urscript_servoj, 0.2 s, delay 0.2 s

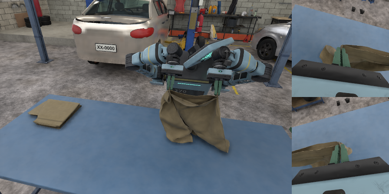R joints 157 29 -80 95 -95 97 66, 567 -120 1156, 64 0 -77, -1 -100 0, 6. L joints 159 29 -82 96 86 -96 66, 564 119 1156, 63 0 -77, -1 -100 0, 3. Torso joints 288. Base. Camera 1404 -86 1588, -84 -16 -51, -20 98 2
servoj([2.7469, 0.4975, -1.4032, 1.6592, -1.6635, 1.6959, 1.1523]) # right
rq_move(242) # right
servoj([2.7729, 0.5068, -1.4368, 1.6700, 1.5045, -1.6695, 1.1480]) # left
rq_move(248) # left
set_torso([0.288])
set_base([0.000, 0.000, 0.0000])

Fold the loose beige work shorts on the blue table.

servoj([2.7487, 0.4956, -1.4029, 1.6592, -1.6629, 1.6980, 1.1537]) # right
rq_move(239) # right
servoj([2.7741, 0.5092, -1.4361, 1.6729, 1.5051, -1.6708, 1.1496]) # left
rq_move(255) # left
set_base([-0.001, -0.044, -0.0010])
